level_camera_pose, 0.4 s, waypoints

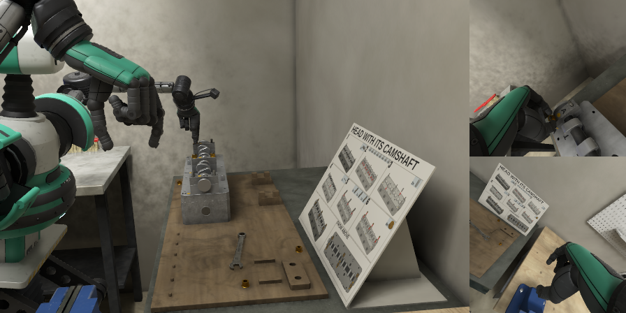R -149 126 590, 0 100 0, 100 0 7, 30, tips 15 16 125, 15 78 126, 6 44 74, -10 40 66, -22 39 59. L -152 329 1502, 1 100 5, -3 5 -100, 5, tips 16 -32 124, 17 -59 125, 7 -45 62, -10 -43 55, -22 -42 51. Base. Camera 1341, -1 26 97, 100 5 0
R463532398500600500600500507030t500500500i500500500m500500500r500500500l500500500 L462582626501600505497505400005t500500500i500500500m500500500r500500500l500500500 B500500500

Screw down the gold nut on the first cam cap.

R462531397500600500600500507030 L461582626499600505521505402004i500501499m500501500l501501501
